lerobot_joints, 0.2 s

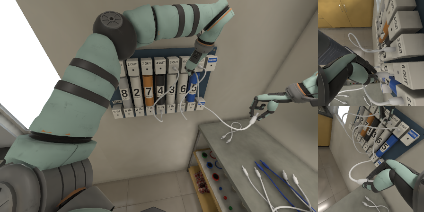R joints 83 45 -50 69 133 -94 7, 553 -102 1231, -15 7 -99, 43 90 0, 4, tips 14 25 105, 14 46 105, 6 38 52. L joints 128 42 -108 62 -105 114 -10, 582 181 1359, 76 12 -64, 64 -32 70, 1, tips 12 -30 104, 18 -46 106, 3 -43 105. Torso joints 363. Base. Head 32 34. Camera 84 46 1511, 69 44 -58, 53 -85 -2
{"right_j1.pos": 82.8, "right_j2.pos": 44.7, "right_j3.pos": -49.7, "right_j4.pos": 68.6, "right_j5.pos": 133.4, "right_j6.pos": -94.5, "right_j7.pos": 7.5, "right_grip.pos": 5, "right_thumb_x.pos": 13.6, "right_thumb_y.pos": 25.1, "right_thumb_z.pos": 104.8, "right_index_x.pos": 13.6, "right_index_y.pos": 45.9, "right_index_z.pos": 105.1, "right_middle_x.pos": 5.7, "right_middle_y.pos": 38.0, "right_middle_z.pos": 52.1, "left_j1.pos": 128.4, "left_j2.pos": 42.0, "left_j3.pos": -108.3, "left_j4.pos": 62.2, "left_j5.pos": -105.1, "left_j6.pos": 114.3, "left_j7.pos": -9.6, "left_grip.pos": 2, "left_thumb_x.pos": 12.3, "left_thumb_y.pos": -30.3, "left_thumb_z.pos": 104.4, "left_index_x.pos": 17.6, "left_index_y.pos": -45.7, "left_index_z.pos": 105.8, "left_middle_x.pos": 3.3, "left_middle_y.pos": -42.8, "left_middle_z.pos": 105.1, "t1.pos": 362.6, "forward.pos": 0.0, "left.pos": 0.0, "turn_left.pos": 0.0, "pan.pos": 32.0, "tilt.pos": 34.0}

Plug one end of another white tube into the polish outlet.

{"right_j1.pos": 82.9, "right_j2.pos": 44.7, "right_j3.pos": -49.7, "right_j4.pos": 68.6, "right_j5.pos": 133.3, "right_j6.pos": -94.5, "right_j7.pos": 7.5, "right_grip.pos": 0, "right_thumb_x.pos": 15.6, "right_thumb_y.pos": 54.1, "right_thumb_z.pos": 92.8, "right_index_x.pos": 18.9, "right_index_y.pos": 21.8, "right_index_z.pos": 92.0, "right_middle_x.pos": 5.7, "right_middle_y.pos": 38.0, "right_middle_z.pos": 52.0, "left_j1.pos": 128.2, "left_j2.pos": 42.5, "left_j3.pos": -108.5, "left_j4.pos": 62.1, "left_j5.pos": -105.2, "left_j6.pos": 114.1, "left_j7.pos": -10.1, "left_grip.pos": 0, "left_thumb_x.pos": 13.7, "left_thumb_y.pos": -38.1, "left_thumb_z.pos": 101.8, "left_index_x.pos": 17.6, "left_index_y.pos": -40.0, "left_index_z.pos": 103.3, "left_middle_x.pos": 3.7, "left_middle_y.pos": -40.7, "left_middle_z.pos": 104.2, "t1.pos": 362.6, "forward.pos": -0.1, "left.pos": -0.1, "turn_left.pos": 0.0, "pan.pos": 32.0, "tilt.pos": 34.0}
